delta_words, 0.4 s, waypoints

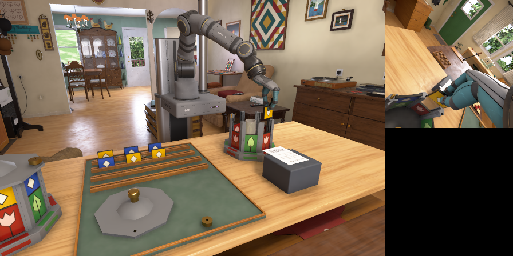R 269 187 784, 2 100 -2, 54 -3 -84, 1, tips 12 30 104, 17 42 105, 3 45 104. Base. Camera 381, -1 32 95, 100 2 0

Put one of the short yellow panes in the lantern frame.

R down 8 near 2 tipaway 2 cw 6 tipleft 1 close 1t503514495i500494497m500498499 B500500500
